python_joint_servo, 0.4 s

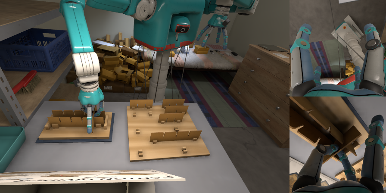R joints -5 104 -37 89 110 -50 -68, 255 -671 70, 0 0 -100, 59 80 0, 0, tips 0 -7 123, 84 0 118, 0 4 123, -84 0 118. L joints 98 14 -64 90 -84 99 6, 348 -67 299, 0 0 -100, 0 -100 0, 126, tips 0 73 123, 73 0 123, 0 -73 123, -73 0 123. Torso joints 489. Base. Camera 684 -837 486, -57 58 -58, 66 74 9
right.servo_j([-0.085, 1.814, -0.642, 1.549, 1.918, -0.867, -1.183])
right.gripper.move(0.000)
right.move_thumb(0.000, -0.007, 0.123)
right.move_index(0.084, 0.000, 0.118)
right.move_middle(0.000, 0.004, 0.123)
right.move_ring(-0.084, 0.000, 0.118)
left.servo_j([1.714, 0.251, -1.112, 1.570, -1.459, 1.720, 0.105])
left.gripper.move(0.126)
left.move_thumb(0.000, 0.073, 0.123)
left.move_index(0.073, 0.000, 0.123)
left.move_middle(0.000, -0.073, 0.123)
left.move_ring(-0.073, 0.000, 0.123)
torso.move(0.489)
base.move(0.000, 0.000, 0.000)

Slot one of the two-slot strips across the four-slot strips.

right.servo_j([-0.084, 1.800, -0.645, 1.544, 1.905, -0.862, -1.179])
right.move_thumb(0.000, 0.003, 0.116)
right.move_middle(0.000, -0.013, 0.112)
left.servo_j([1.714, 0.251, -1.113, 1.569, -1.459, 1.721, 0.104])
